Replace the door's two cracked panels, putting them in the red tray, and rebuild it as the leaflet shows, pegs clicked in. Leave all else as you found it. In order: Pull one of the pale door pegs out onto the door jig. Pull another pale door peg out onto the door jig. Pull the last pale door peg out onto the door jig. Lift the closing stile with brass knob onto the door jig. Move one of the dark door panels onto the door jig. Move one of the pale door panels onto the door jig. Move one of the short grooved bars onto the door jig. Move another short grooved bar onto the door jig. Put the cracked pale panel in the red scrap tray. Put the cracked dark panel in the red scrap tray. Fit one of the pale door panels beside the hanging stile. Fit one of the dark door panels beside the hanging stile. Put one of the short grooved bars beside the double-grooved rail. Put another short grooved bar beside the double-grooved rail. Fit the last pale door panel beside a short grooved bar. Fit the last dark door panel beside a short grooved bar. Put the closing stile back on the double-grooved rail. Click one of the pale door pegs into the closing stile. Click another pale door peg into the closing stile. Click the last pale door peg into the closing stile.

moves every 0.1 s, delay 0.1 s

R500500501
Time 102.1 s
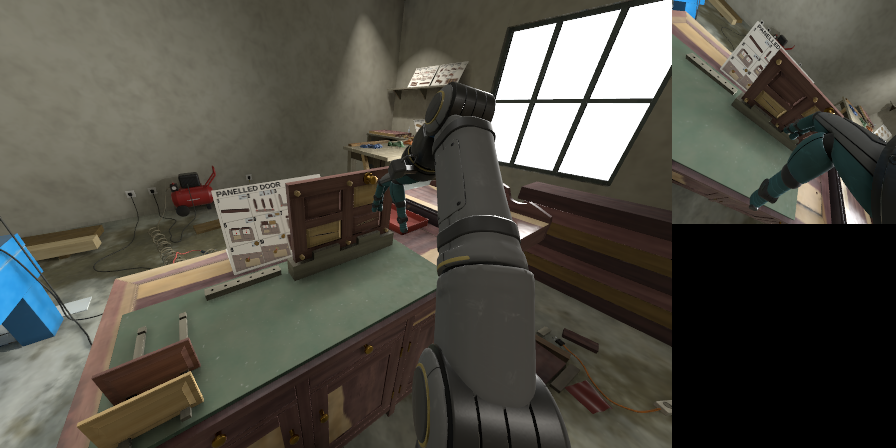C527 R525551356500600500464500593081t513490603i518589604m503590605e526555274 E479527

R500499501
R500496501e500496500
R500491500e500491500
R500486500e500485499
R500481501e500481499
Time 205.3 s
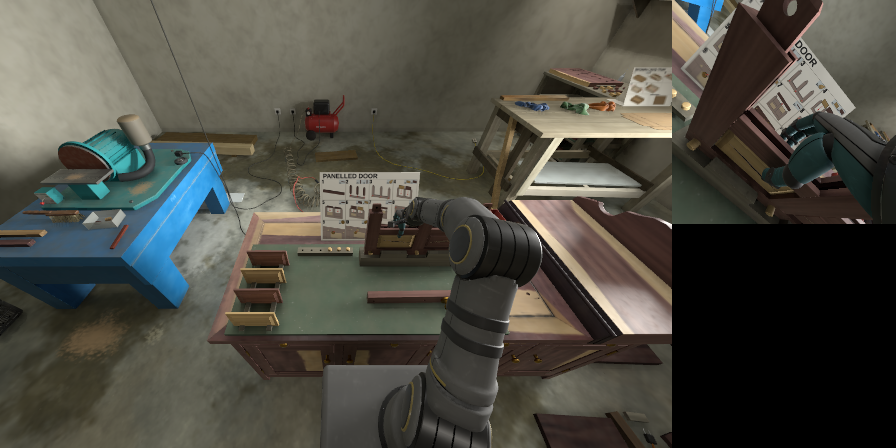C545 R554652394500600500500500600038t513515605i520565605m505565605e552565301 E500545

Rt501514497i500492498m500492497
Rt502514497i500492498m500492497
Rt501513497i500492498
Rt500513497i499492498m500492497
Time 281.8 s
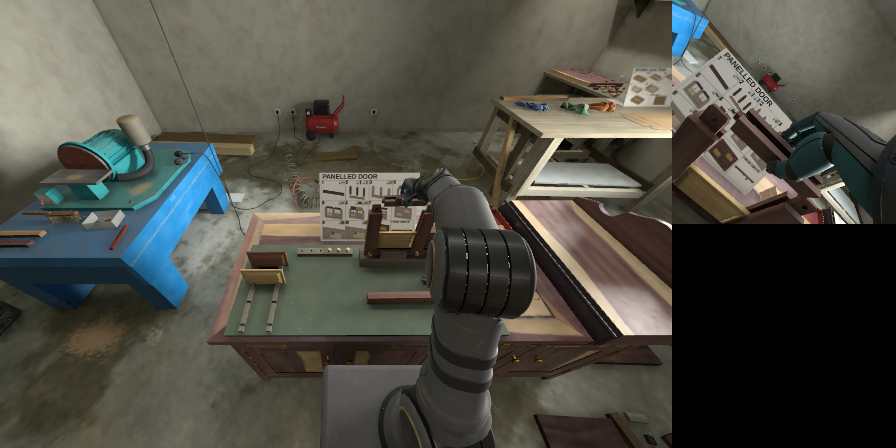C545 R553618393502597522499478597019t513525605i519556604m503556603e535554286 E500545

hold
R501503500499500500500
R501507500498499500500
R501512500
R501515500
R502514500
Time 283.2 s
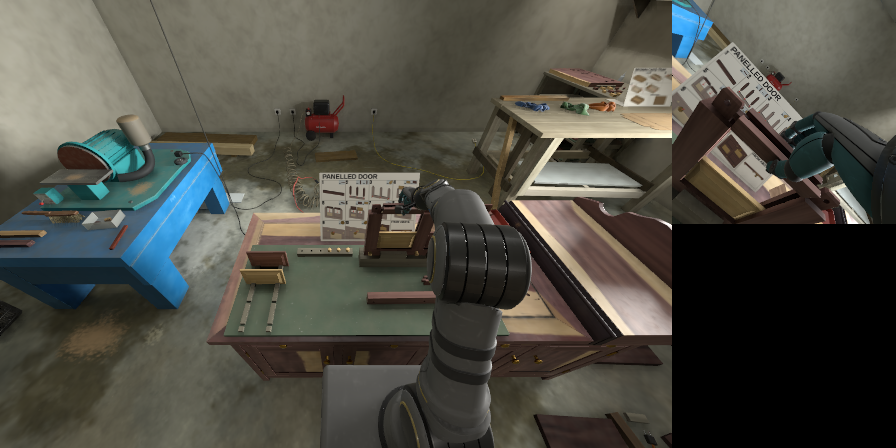C545 R553626393498598520498480598019t513525605i519556604m503556603e537555289 E500545

R501503498499500501500
R500502499494500500500
R500503502487500500500
R500503504481500500500
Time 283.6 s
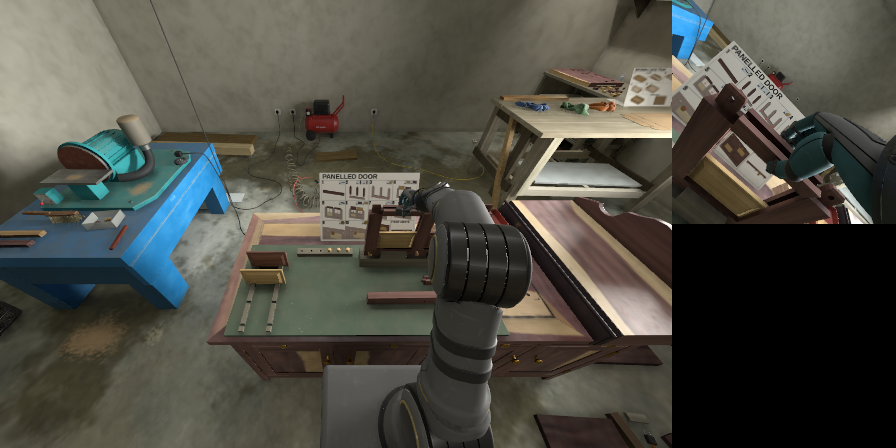C545 R554628392497598518499482598019t513525605i519556604m503556603e537555290 E500545

R501504505479500500500
R501502503485500500500
R501501501
hold
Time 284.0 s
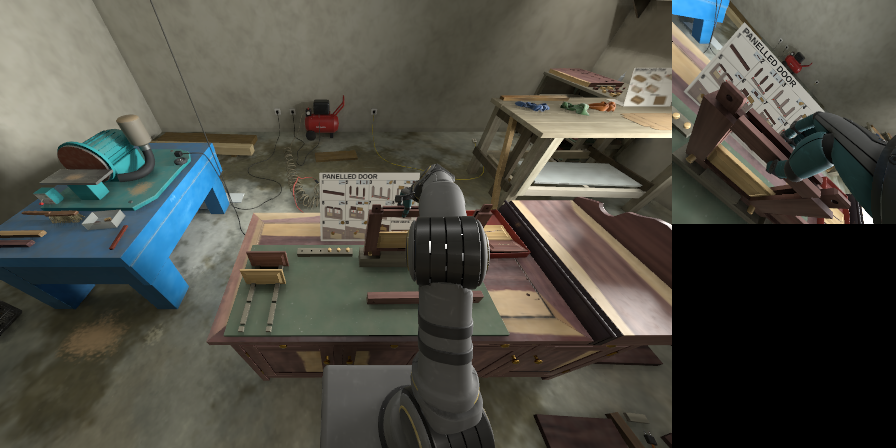C545 R554629393497600495498505600019t513525605i519556604m503556603e533561298 E500545

hold
hold
R500513500
R500527500
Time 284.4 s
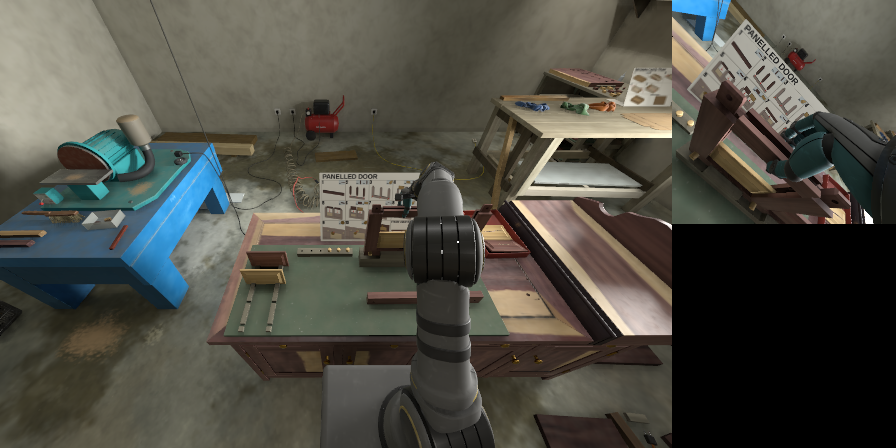C545 R554629393497600494498506600019t513525605i519556604m503556603e533561298 E500545

R500540500500500499500
R501542500
R501539500e500511512
R501532500
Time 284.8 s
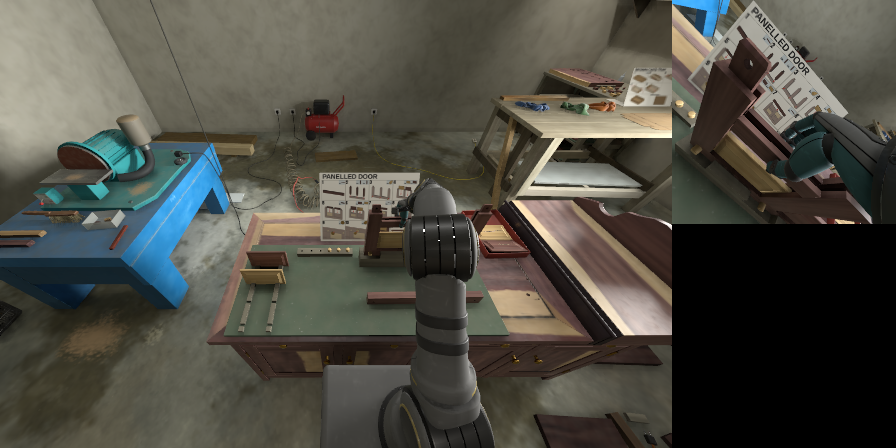C545 R554641393498600494498506600019t513525605i519556604m503556603e534563301 E500545

R501524500
R501517500
R500510500
hold
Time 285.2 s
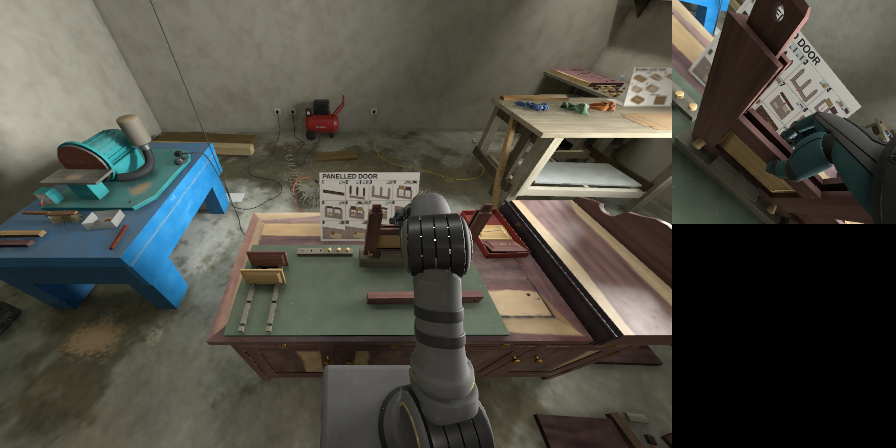C545 R554651393498600494498506600019t513525605i519556604m503556603e534566305 E500545

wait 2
Rt500508498i500496499m500496499
Rt501500500i500499500m500499500
Rt500499500i500501500m500501500
R501498500t500499500i500502500m500502500
R501485499t500499500i500503500m500503500
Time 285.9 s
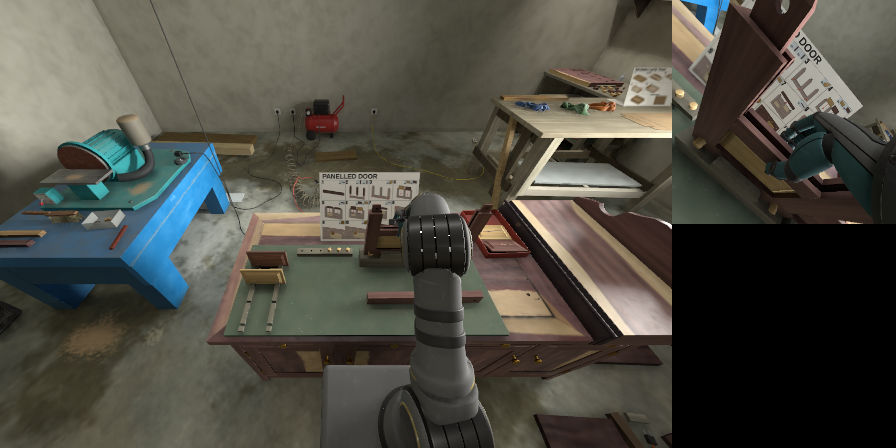C545 R554652393498600494498506600022t513523605i519557605m503557603e534566305 E500545

R501471495t500498500i500503500m500503500
R500467477t500489499i500509500m501509501
R503475457t500490499
R514496447498497497500t500493499i500505500m502505501
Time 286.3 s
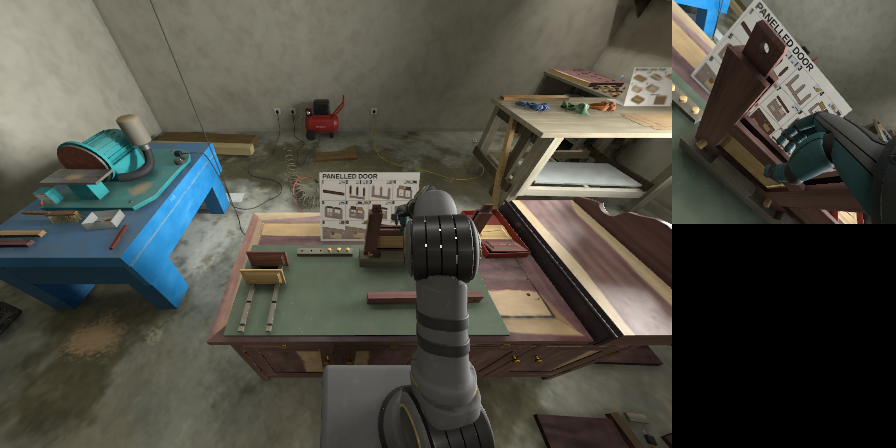C545 R554643388498600495499505600034t513517605i519564605m503564604e534563300 E500545

R528516451497495494500i501500501m502501501
R542534467495493490500m501499501
R550544482495493490500
R554548492497494492500m500499500
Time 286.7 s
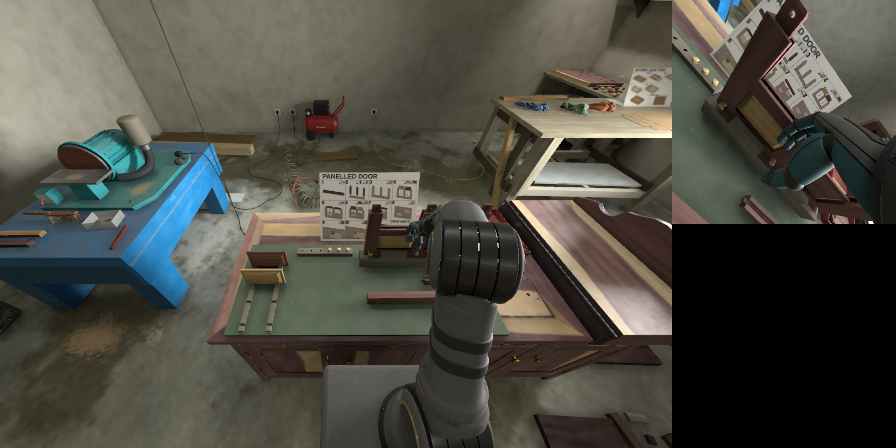C545 R564649373506599492493509599041t513513604i520566606m505566605e538556291 E500545

R556549494500497496500e534522527
R557548494504502502500e544525522
R556548493506505506500
R551547494508507508500
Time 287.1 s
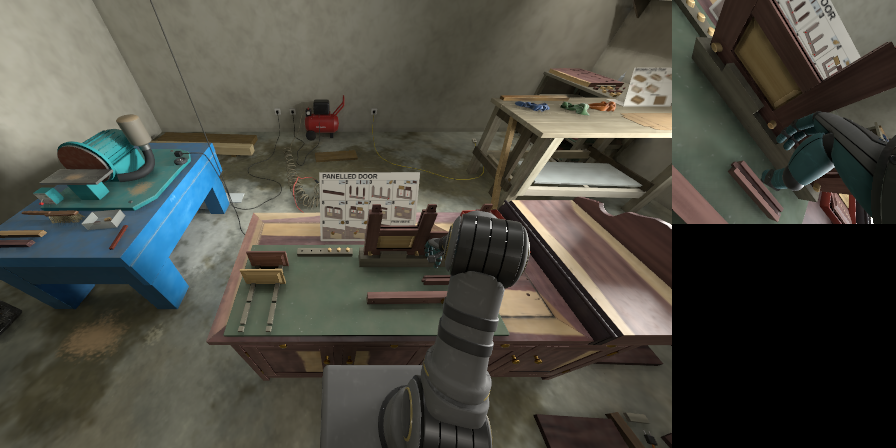C545 R584667371509599492491509599040t513513604i520566606m505566605e549564301 E500545

R543544495507507508500
R528537497506505506500
R514529498
R504517500
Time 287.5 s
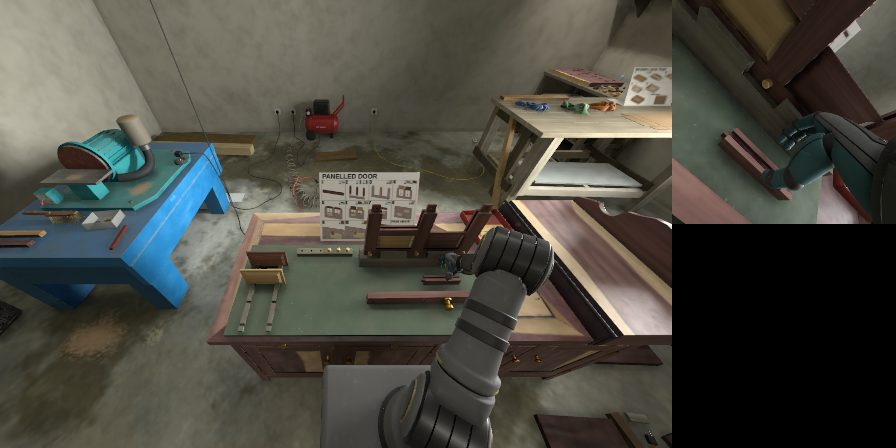C545 R597682369500600499498501600040t513513604i520566606m505566605e566575305 E500545

R501508500
hold
R500500500
hold
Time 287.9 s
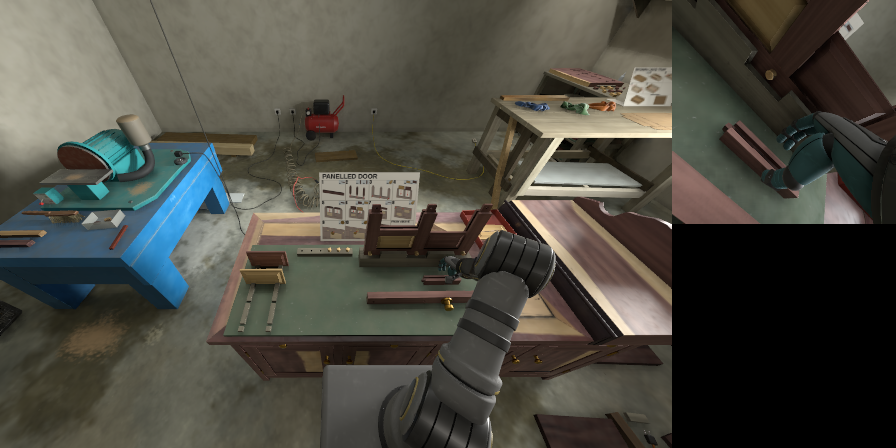C545 R598685369500600500498500600040t513513604i520566606m505566605e569578305 E500545

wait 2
R500510500
R500520500
R500525500
R500521500
R500513500
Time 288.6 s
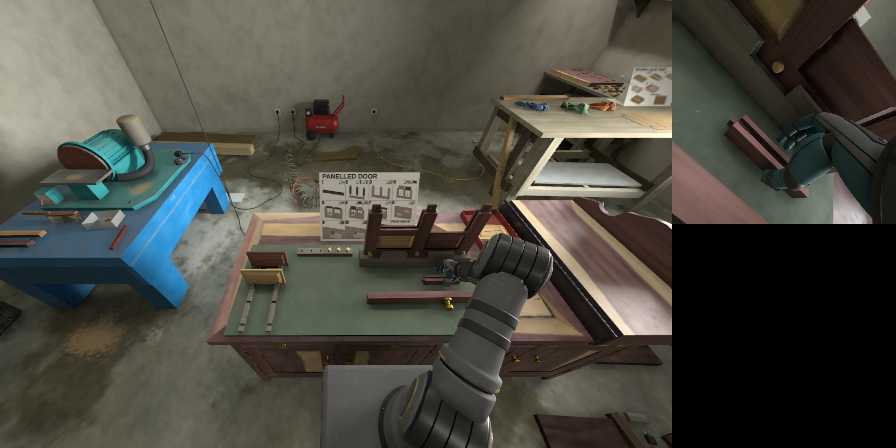C545 R598691369500600500498500600040t513513604i520566606m505566605e571582306 E500545

hold
hold
hold
Rt500506500i497494499m498495500
Rt500507501i499496501m498496501
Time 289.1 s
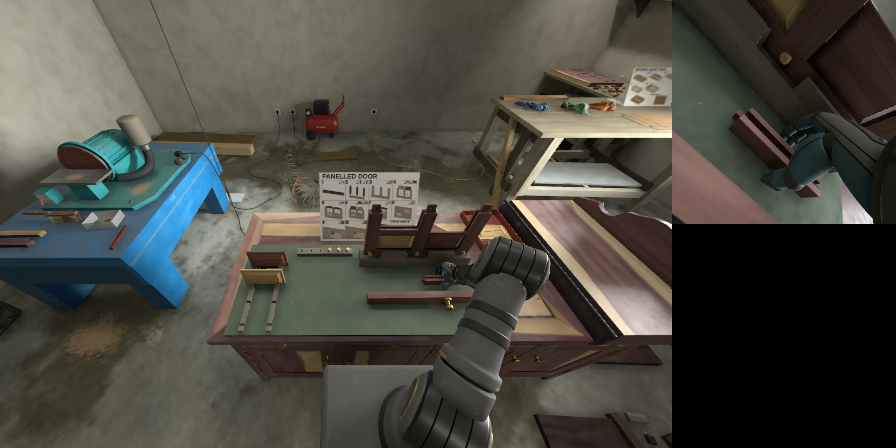C545 R598694369500600500498500600040t513513604i520566606m505566605e572584307 E500545

Rt501513499i500491499m499492498
Rt501514498i500491498m500492497
Rt502514497i500491498m500492497
Rt501513497i499492498m500492497
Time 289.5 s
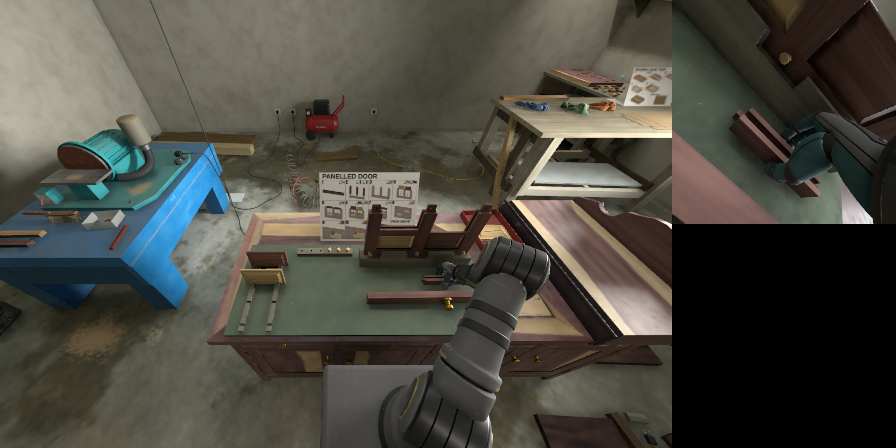C545 R598694369500600500498500600021t514523604i519557605m503558604e572584307 E500545

Rt500513497i499492498m500492497
hold
Rt499514497
R500500500t498514496
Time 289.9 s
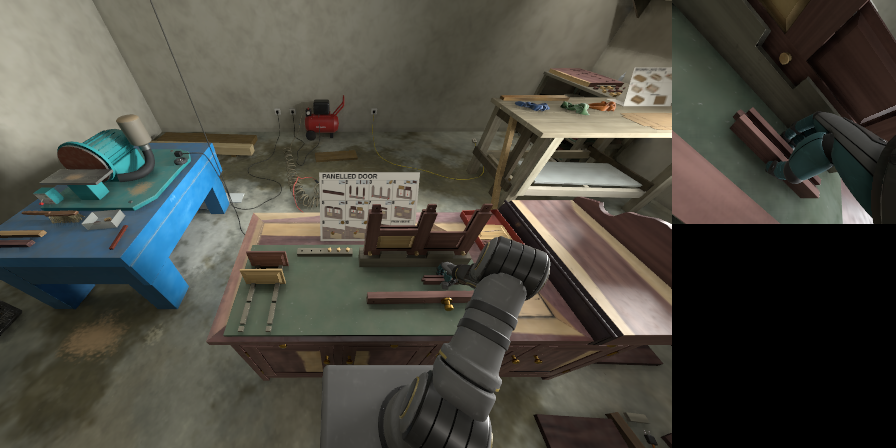C545 R598694369500600500498500600019t513524605i519556605m503556603e572584307 E500545

hold
hold
R500486500
R500469501
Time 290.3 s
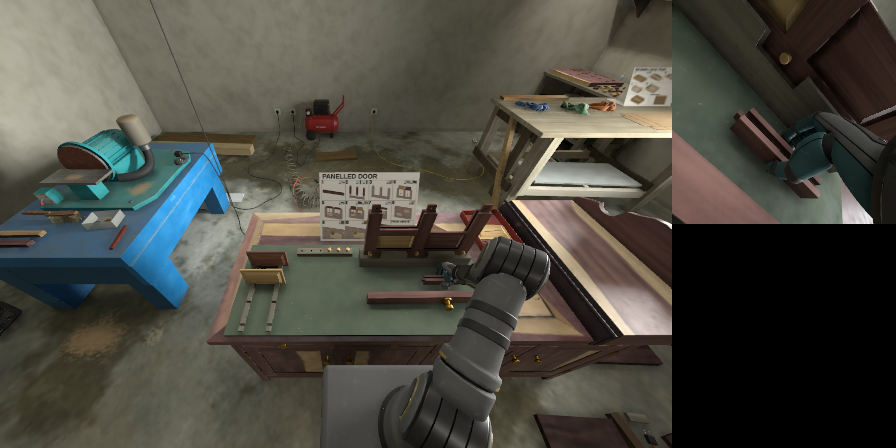C545 R598694369500600500498500600019t513524605i519556605m503556603e572584307 E500545

R500449503503500500500
R499438504505500501500
R500430506507500501500
R500426508508500501500
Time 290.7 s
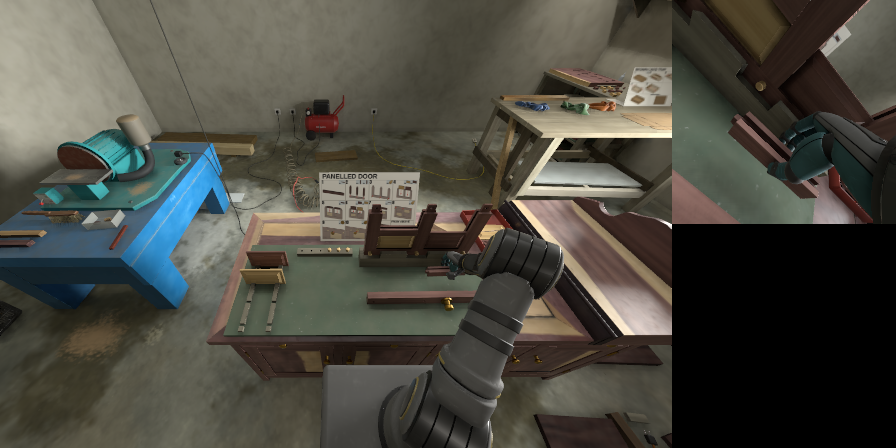C545 R598676370500600504498496600019t511524605i519556605m503556603e568574303 E500545

R500424509508500500500
R500423509508500500500
R500423510507500500500
R500423510506500500500
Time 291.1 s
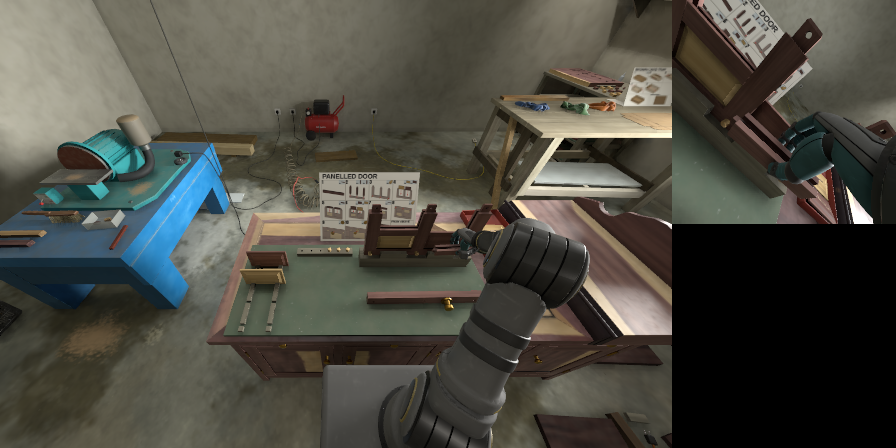C545 R598652373500599513498487599019t511524605i519556605m503556603e560562294 E500545

R499425513505500499500
R499431518505500499500
R500448529
R500467538502500499500
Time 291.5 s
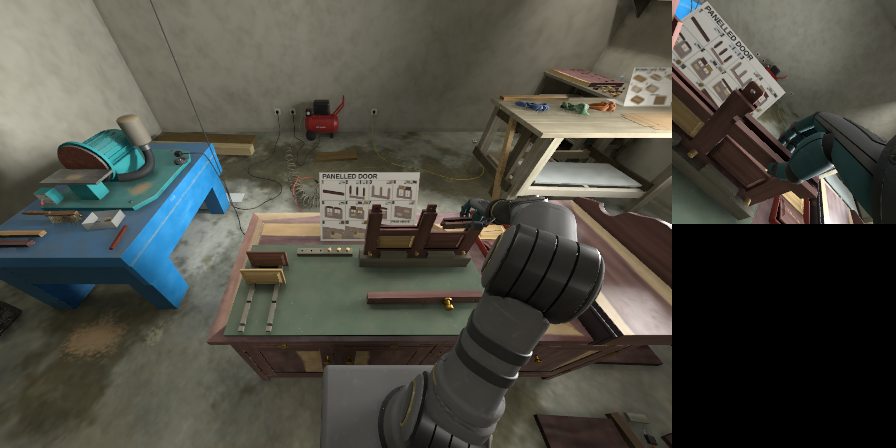C545 R598623379501598521498479598019t511524605i519556605m503556603e554556287 E500545

R500486539
R500496533
R500500520501500500500
hold
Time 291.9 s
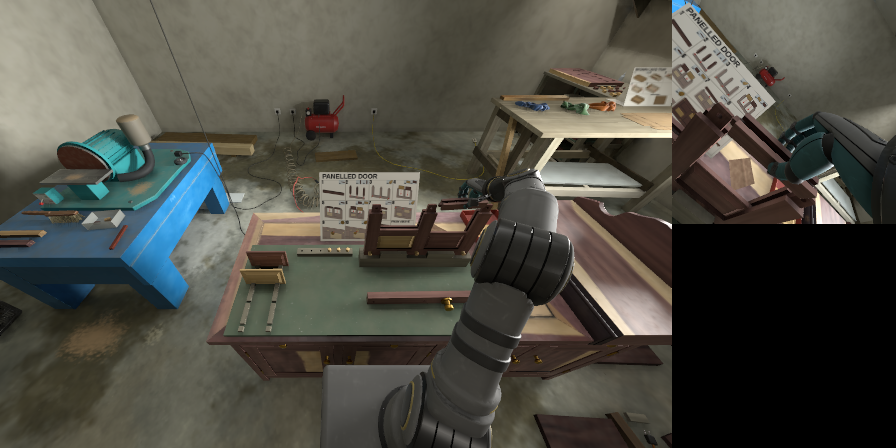C545 R598617392502598521498479598019t511524605i519556605m503556603e555560294 E500545

R500500502
hold
hold
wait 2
R500500499501500502500
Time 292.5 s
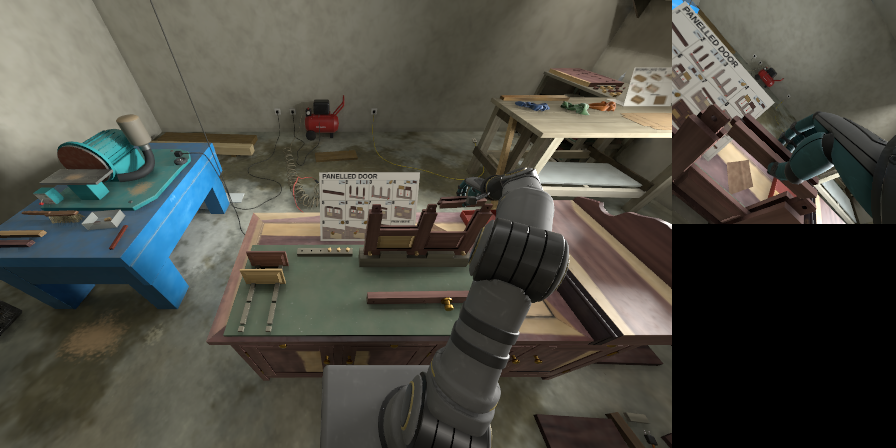C545 R598617393502598522498478598019t511524605i519556605m503556603e555561295 E500545

R500501499502500504500
R501507499
R501512500
R501514500e500503505
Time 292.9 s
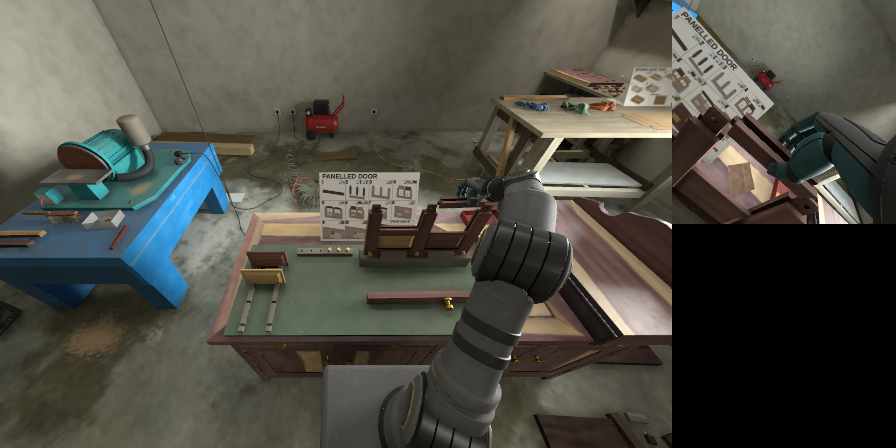C545 R598618393498597524499476597019t511524605i519556605m503556603e556562295 E500545

R500511500
R499507500
R498504500
R499504500500499502500
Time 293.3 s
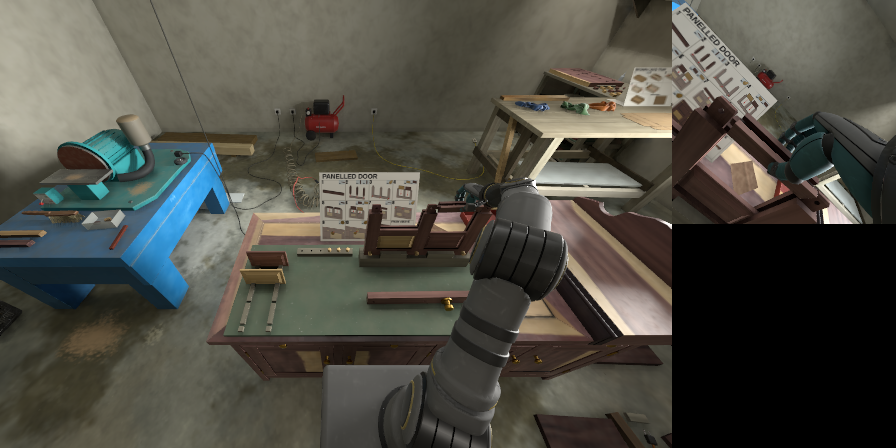C545 R598622393498597524499476597019t511524605i519556605m503556603e556562296 E500545

R500504500500499504500
R501506500500500504500
R501506500
R501505498
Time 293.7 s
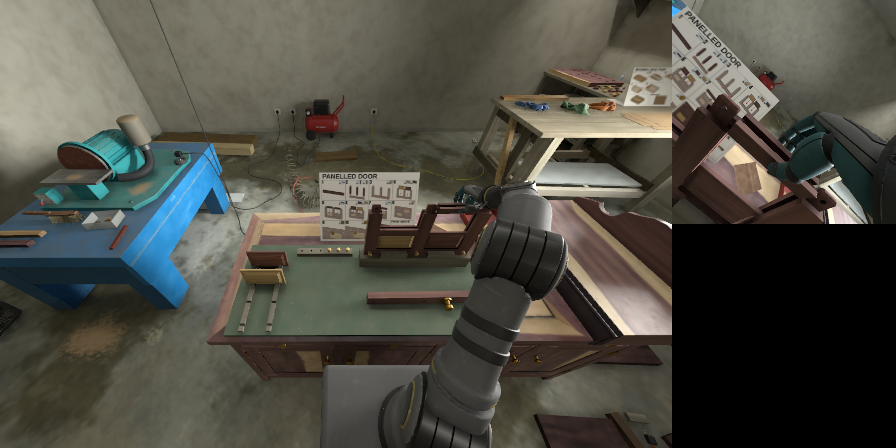C545 R598624393495597524499476597019t511524605i519556605m503556603e557563297 E500545

R501503497499500500500
R501502499493500500500
R500502503487499500500
R500503506481500500500
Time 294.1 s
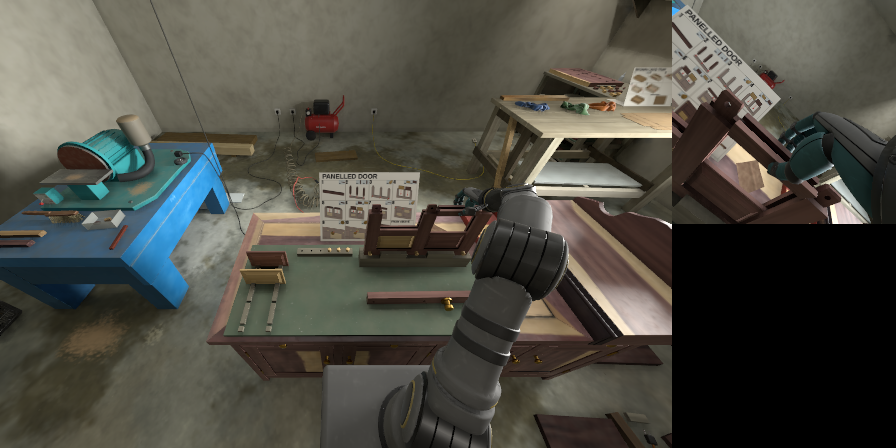C545 R598626392494597522500478598019t511524605i519556605m503556603e557564297 E500545

R500504506480500500500
R500502504485501500500
R500501502
hold
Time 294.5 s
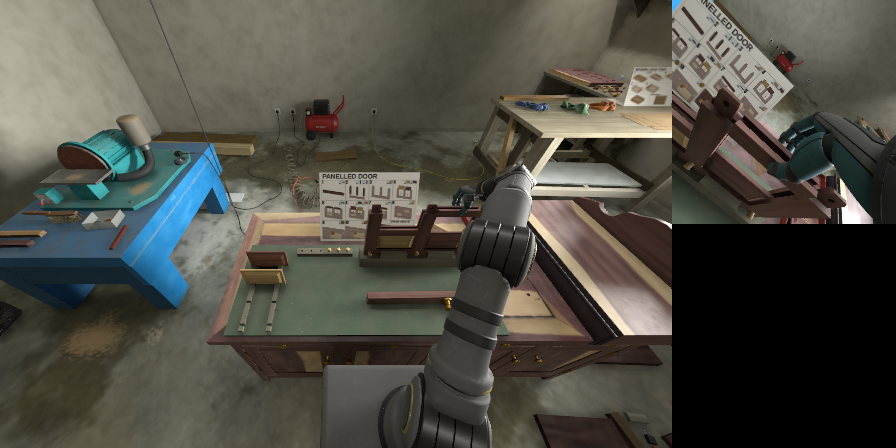C545 R598627393494600499499501600019t511524605i519556605m503556603e557570305 E500545

hold
hold
R500513500
R500527500
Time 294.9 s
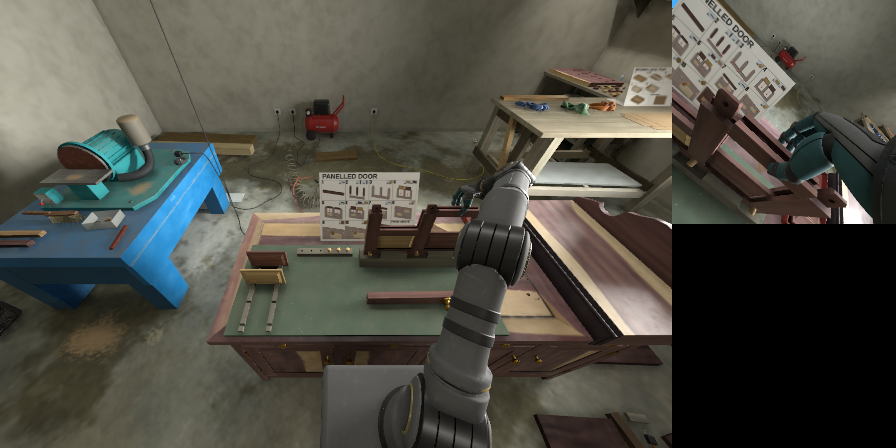C545 R598627393494600498500502600019t510524605i519556605m503556603e557571306 E500545

R500539500
R500541500
R500538499
R500533499
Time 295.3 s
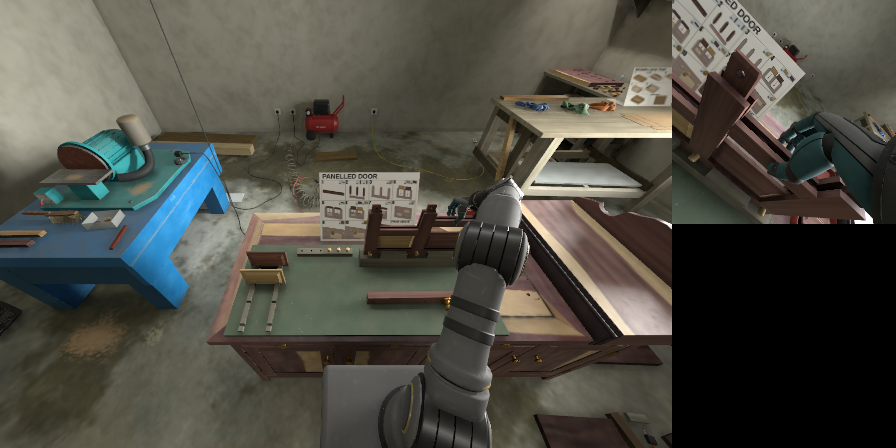C545 R598641393494600498500502600019t510524605i519556605m503556603e558573307 E500545

R500524500
R500518500
R500510500
hold
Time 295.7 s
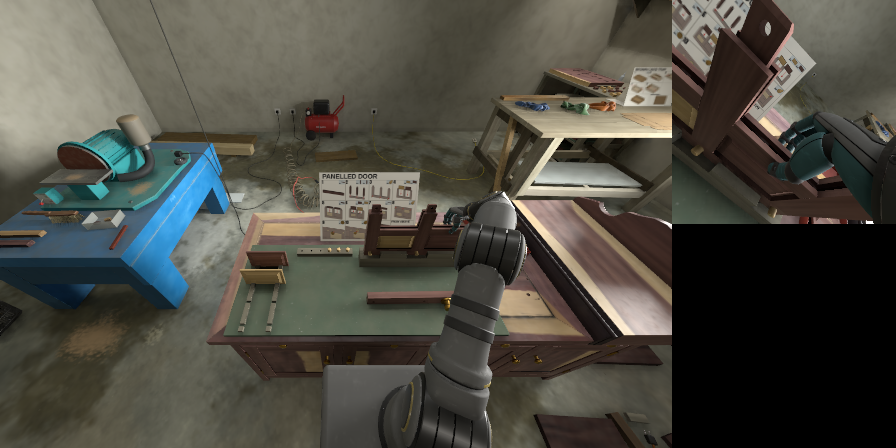C545 R598649393494600498500502600019t510524605i519556605m503556603e560576309 E500545

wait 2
Rt500507498i500496499m500497499
Rt501500500i500499500m500499500
Rt500499500i500501500m500501500
R500497500t500499500i500502500m500502500
R500484499t500499500i500503500m500503500
R500470495t500498500i500503500m500503500
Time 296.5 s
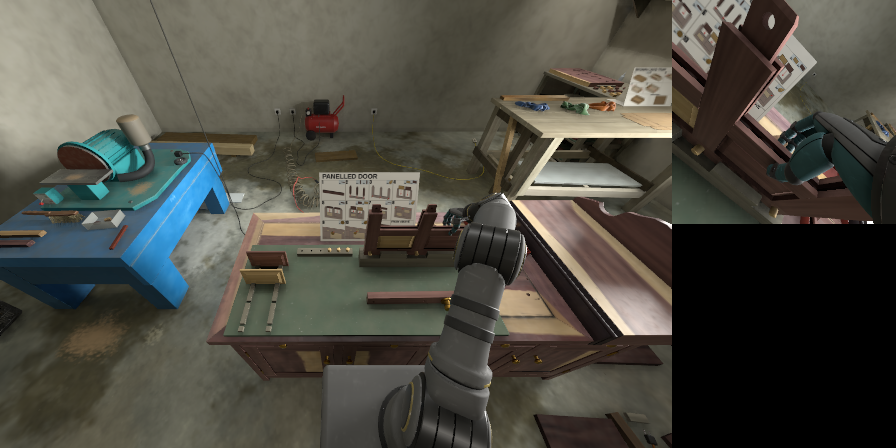C545 R598650393494600498500502600023t510522605i519557605m503557603e560576309 E500545

R500467477t501491500i500508500m501508501
R497474457i501506501
R482487448498500500500t502494500m502504502
R463497452497499500500
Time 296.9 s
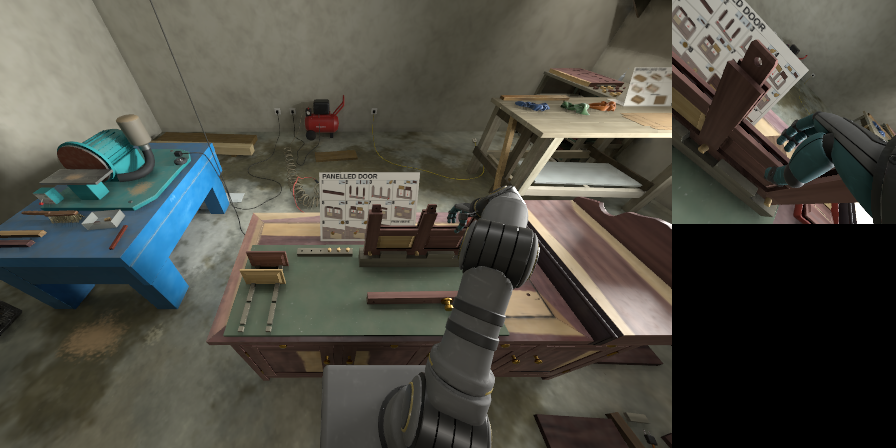C545 R598641388494600498500502600033t511517605i519563605m503563604e558568302 E500545

R443505469495499499500i500501500m501500501
R432509484495500499500
R427511495494500499500
R426512498494500499500
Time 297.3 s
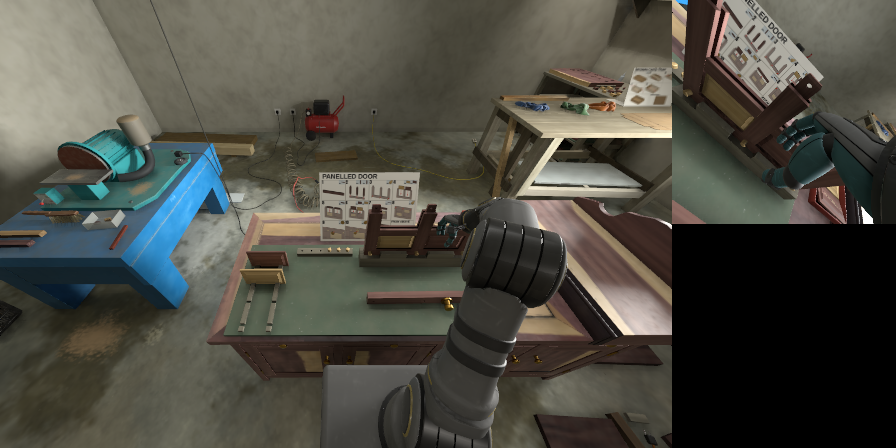C545 R581640373495600495500505600039t512513605i520565606m505565605e548557291 E500545

R426511499494500499500
R426511498494500499500e470497496
R426511498495500500500e470499498
R426511498495500500500
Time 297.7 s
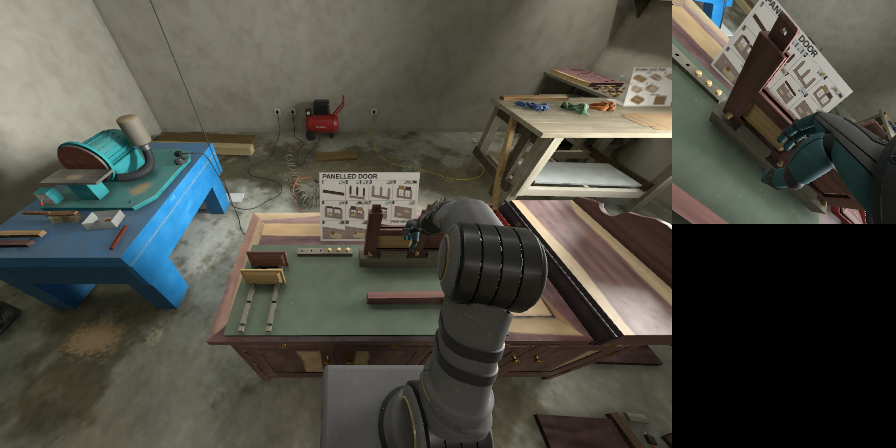C545 R554645372497599488500512599040t512513605i520566606m505565605e539555288 E500545

R427511498496500500500
R427511498497500499500
R427511498
R427511498
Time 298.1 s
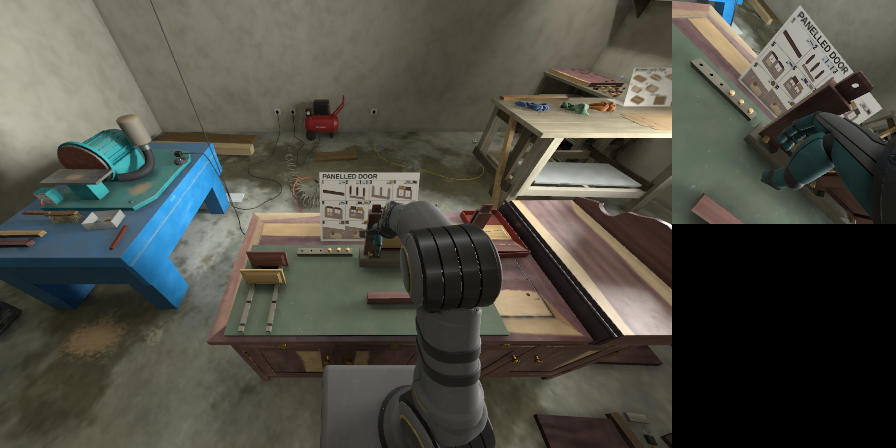C545 R531648371497598483500517598040t512513605i520566606m505565605e528555288 E500545

R427511498501500500500
R428511497502500500500
R427511497503500500500
R427510497504500500500
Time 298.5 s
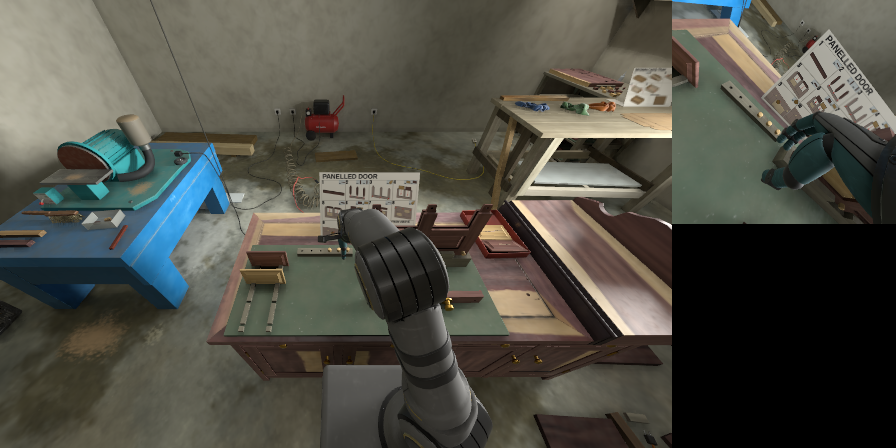C545 R502653370498598483500517599040t512513605i520566606m505565605e515559288 E500545

R427511497505500500500
R427511496506500500500e455527487
R428511496506499500500
R428510496506499500500
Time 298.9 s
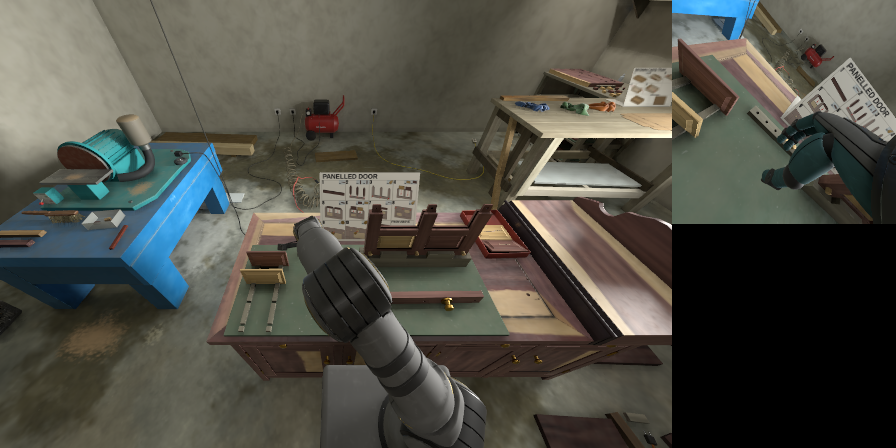C545 R475657369499599488501512599040t512513605i520566606m505565605e500567285 E500545

R428510497506499500500
R429511497506500500500
R434514497506500500500
R443517497505500500500
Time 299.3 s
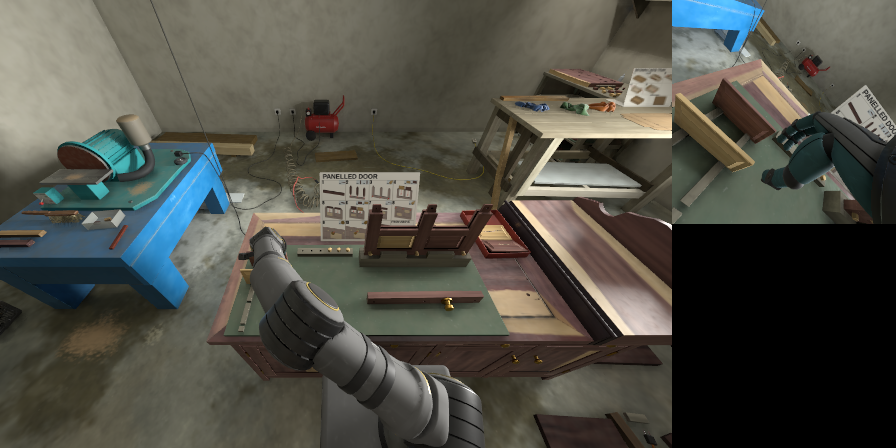C545 R449661368500600495500505600040t512513605i520566606m505565605e486580282 E500545

R462520498
R482521500
R496515501501500501500
hold
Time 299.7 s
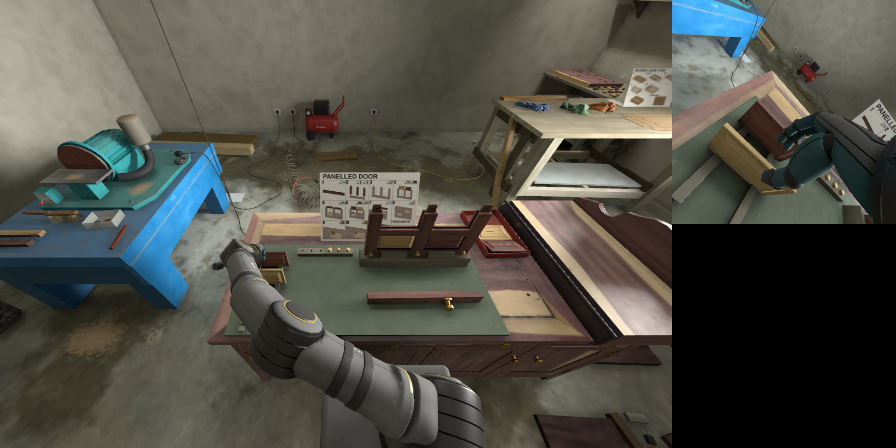C545 R433667368501600499500501600040t512513605i520566606m505565605e481594283 E500545

hold
hold
hold
hold
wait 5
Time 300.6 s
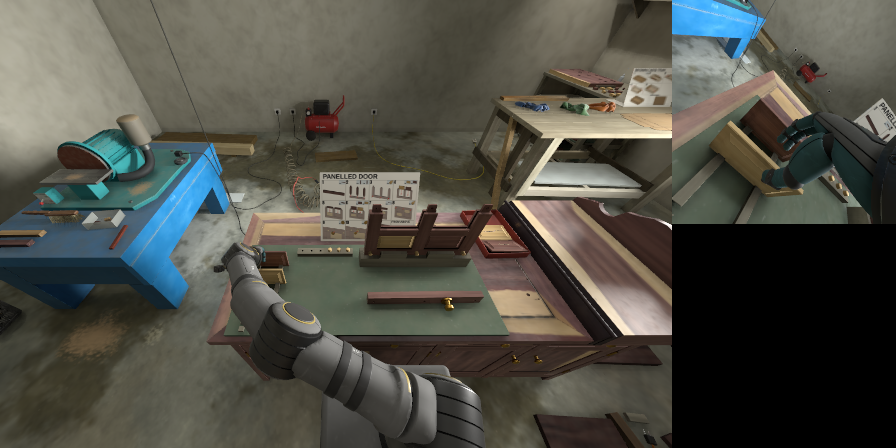C545 R433670368500600500500500600040t512513605i520566606m505565605e480595283 E500545

R502510501t500502500i500497500m501498500
R502521501t500506499m500497499
R502530501t500503500m500498500
R501531500t500503500i500498500m500498500
R501527500t501508499i500495499m500495499
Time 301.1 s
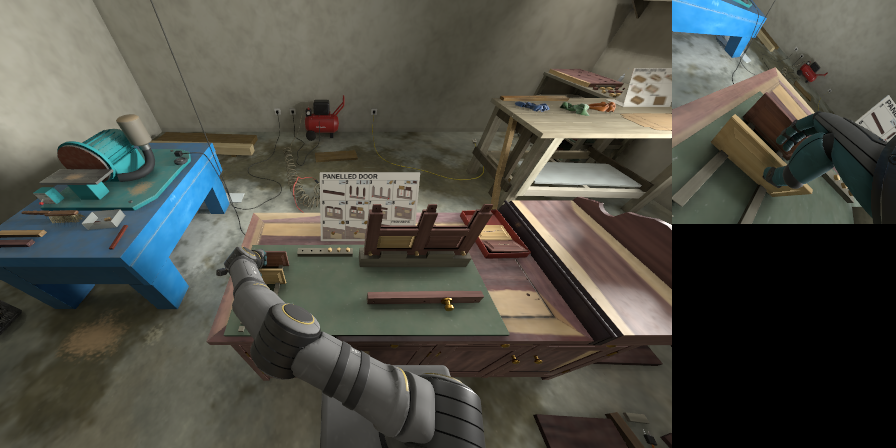C545 R433676368500600500500500600034t513517604i520563606m505563605e479598284 E500545

R501521500t500501500i500498500m500499500
R502512501m500499500
hold
hold
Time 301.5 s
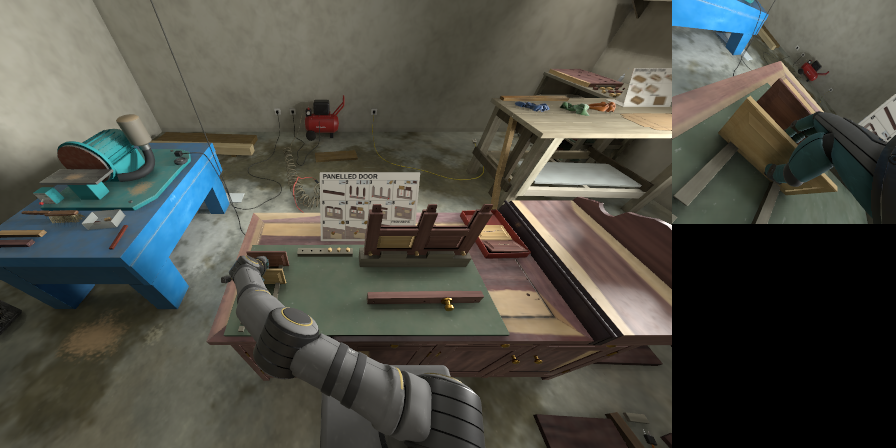C545 R433684368500600500500500600027t513520604i520560605m505560605e479604285 E500545

hold
Rt501506500i498495500m498495501
Rt500509500i499495500m498493499
Rt501513498i499492498m499492497
Rt502514497i500492498m500492497
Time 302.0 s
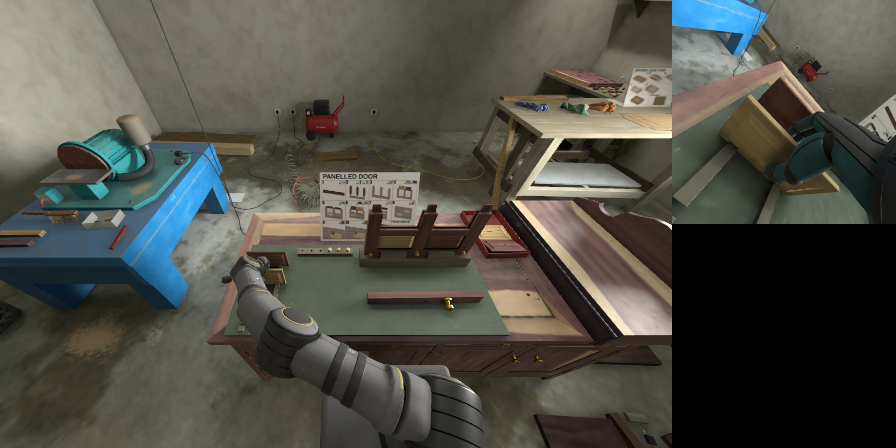C545 R433684368500600500500500600025t513521605i519559606m504558606e479604285 E500545

Rt502514496i500492497m500492496
Rt502514495i500492497
Rt501515495i500492497
Ri499492497
